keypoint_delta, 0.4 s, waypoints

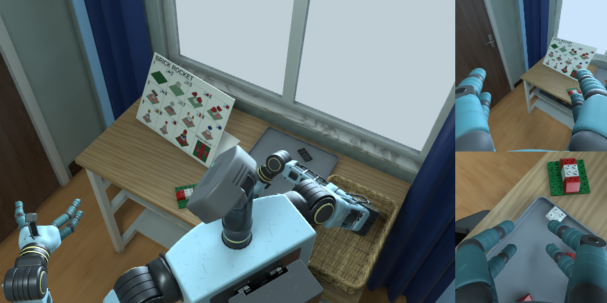R 37 1378 950, -60 80 -9, -15 0 99, 42, tips 19 -29 131, 19 29 131, -19 29 131, -19 -29 131. L -421 955 621, -10 27 96, 99 6 9, 112, tips 19 66 131, 19 -66 131, -19 -66 131, -19 66 131. Base. Camera 1467, 0 76 64, 100 0 0

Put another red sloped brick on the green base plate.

R634505579499504518512504510t500500500i500500500m500501500r500499500 L500500500501500500501500500 B500500500
